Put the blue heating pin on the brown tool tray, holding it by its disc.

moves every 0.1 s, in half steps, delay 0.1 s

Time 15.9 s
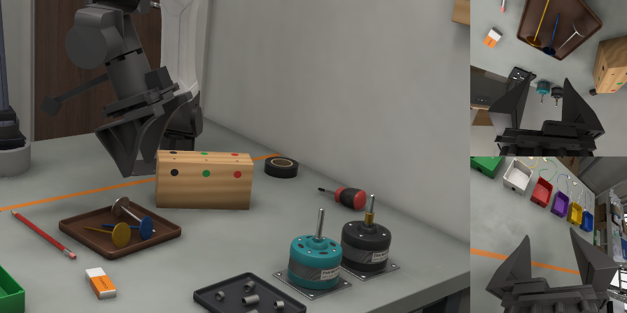C520 R375598465544561434467442425075 L472599510539590480538504592060

hold
hold
hold
hold
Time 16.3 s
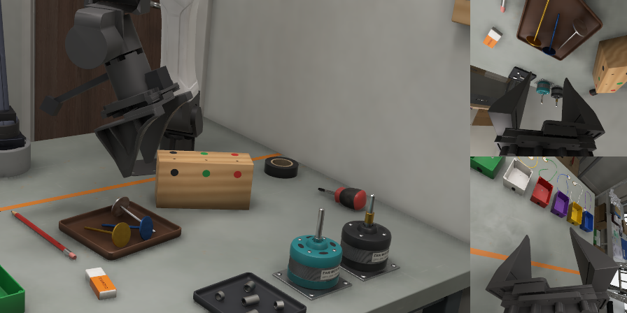C520 R375598465544561434467442425075 L472599510539590480538504592060

done
